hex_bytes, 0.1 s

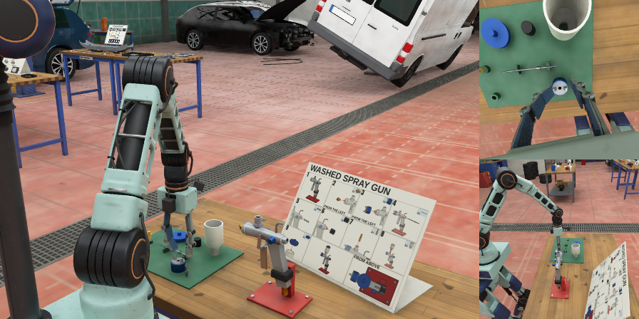R -174 677 1281, 0 100 0, 88 0 -47, 55. Base. Camera 743, 0 31 95, 100 0 0

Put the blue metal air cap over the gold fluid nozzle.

7F18027EE8087FD7D89B5800800800
